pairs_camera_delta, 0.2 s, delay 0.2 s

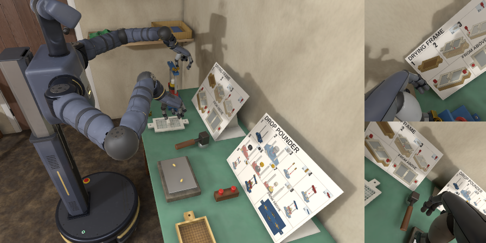R -43 -24 1017, -2 79 62, 96 -15 22, 41, tips 15 19 125, 24 74 125, 6 75 126, -10 41 66, -21 39 59. L 6 -318 1339, -3 79 62, -97 13 -21, 43, tips 12 -18 124, 24 -76 125, 6 -75 125, -10 -40 66, -21 -39 60. Base. Camera 837, 2 -79 -61

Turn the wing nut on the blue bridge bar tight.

R: position x=+1 y=+0 z=+0 rotation rx=+0.0 ry=+0.0 rz=+0.0 grip=-1 thumb thumb_x=+0 thumb_y=+0 thumb_z=+0 middle middle_x=+0 middle_y=+1 middle_z=+0 little little_x=+0 little_y=+0 little_z=+0 | L: position x=-5 y=+13 z=-18 rotation rx=+0.0 ry=+0.0 rz=-0.1 grip=-4 thumb thumb_x=+5 thumb_y=-4 thumb_z=+0 index index_x=+0 index_y=+0 index_z=+0 middle middle_x=+0 middle_y=+0 middle_z=+0 ring ring_x=+0 ring_y=+0 ring_z=+0 little little_x=+0 little_y=+0 little_z=+0 | base forward=+0 left=+0 turn_left=+0.0
